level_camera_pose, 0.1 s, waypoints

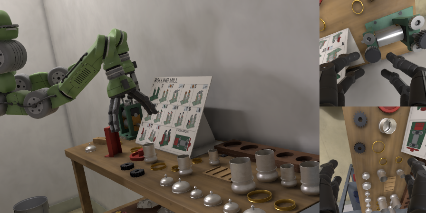R -130 246 1330, 20 98 -5, 84 -14 52, 126, tips 18 -74 147, 18 74 147, -18 74 147, -18 -74 147. L -160 220 1854, 10 99 2, -18 0 98, 49, tips 19 32 146, 18 -32 146, -18 -24 146, -18 25 146. Base. Camera 430, -3 16 99, 98 17 0
R467562582520598495584486552126t500500500i500500500m500500500r500500500 L460555713510599502482500598049t500500500i500500500m500500500r500500500 B500500500

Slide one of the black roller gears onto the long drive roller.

R467562582520598494584486552126 L458553712510599502481500598035t500492500i500509500m500506500r500494500
